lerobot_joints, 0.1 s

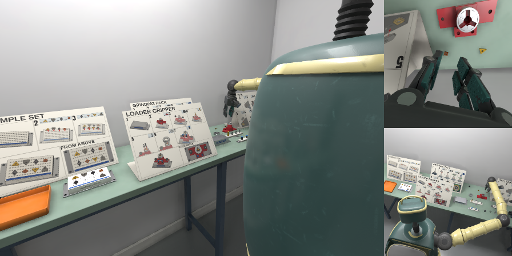R joints 114 61 62 81 90 71 -137, 866 -590 999, 29 -12 -95, 41 91 1, 32. Torso joints 604. Base. Camera -61 415 1276, 78 -55 -28, -58 -81 -2
{"j1.pos": 114.1, "j2.pos": 61.5, "j3.pos": 62.1, "j4.pos": 81.3, "j5.pos": 89.7, "j6.pos": 71.4, "j7.pos": -136.8, "grip.pos": 28, "t1.pos": 603.8, "forward.pos": 0.0, "left.pos": 0.0, "turn_left.pos": 0.0}

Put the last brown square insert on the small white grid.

{"j1.pos": 110.5, "j2.pos": 57.2, "j3.pos": 62.2, "j4.pos": 74.3, "j5.pos": 91.6, "j6.pos": 67.8, "j7.pos": -140.5, "grip.pos": 28, "t1.pos": 603.6, "forward.pos": 0.0, "left.pos": 0.0, "turn_left.pos": 0.0}
